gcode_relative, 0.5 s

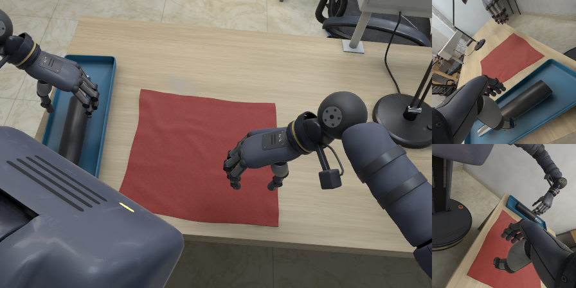R 447 -38 134, 0 0 -100, -45 89 1, 49, tips 15 15 124, 21 79 126, 4 79 125, -12 80 122, -28 82 109. L 412 390 92, 0 -1 -100, -48 88 -1, 68, tips 15 -6 125, 21 -88 126, 4 -89 125, -12 -89 122, -27 -90 109. Camera 30 -152 821, 53 26 -81, 52 -85 7

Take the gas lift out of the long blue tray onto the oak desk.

T1 G91 G1 X0.0 Y0.0 Z0.0 A0.0 B0.0 C0.0 S50.7
T2 G91 G1 X-0.4 Y0.0 Z-10.6 A0.0 B0.0 C0.0 S67.9
